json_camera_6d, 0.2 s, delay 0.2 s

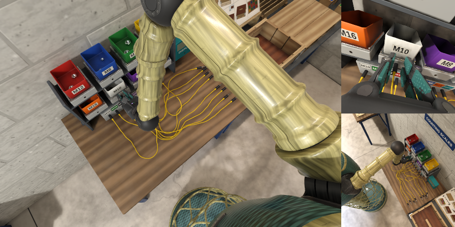R -222 -77 941, -58 -45 68, 76 -59 25, 25. Camera 984, -2 -40 -92
{"arm": {"position": [-0.222, -0.077, 0.941], "rotation": [-0.291, -0.664, -0.689, 0.764, -0.594, 0.250], "gripper": 0.025}}

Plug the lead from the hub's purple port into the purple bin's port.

{"arm": {"position": [-0.175, -0.090, 0.920], "rotation": [-0.242, -0.703, -0.669, 0.854, -0.481, 0.197], "gripper": 0.025}}
